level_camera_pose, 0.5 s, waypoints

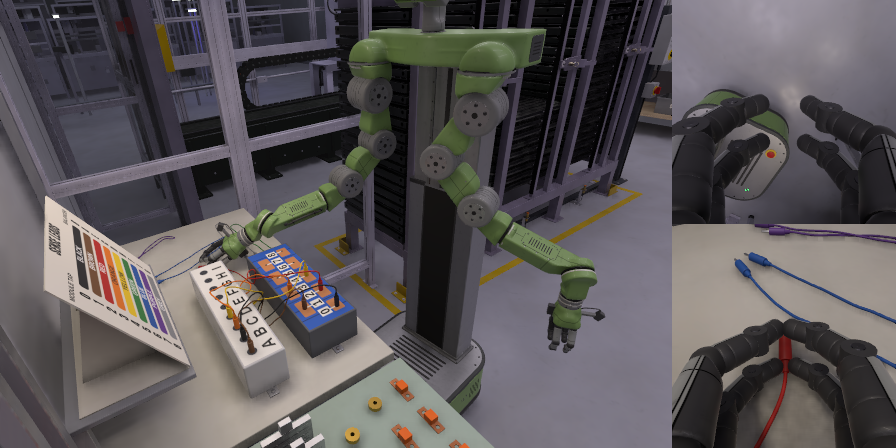R -480 739 1106, -87 48 -11, -12 0 99, 0, tips 18 -7 146, 18 7 146, -18 11 147, -18 -9 146. L 606 917 854, 1 100 0, -35 0 -94, 24, tips 18 20 146, 18 -20 147, -18 -20 147, -18 20 147. Base. Camera 1586, -3 49 87, 100 6 0
R380685526413548489488500599000t500500500i500500500m500500500r500500500 L652729463501600500465500406024t500500500i500500500m500500500r500500500 B500500500

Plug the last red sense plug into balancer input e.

R380685526413548489488500599009t500493500i500507501m500503499r500495500 L652729463501600500465500406023
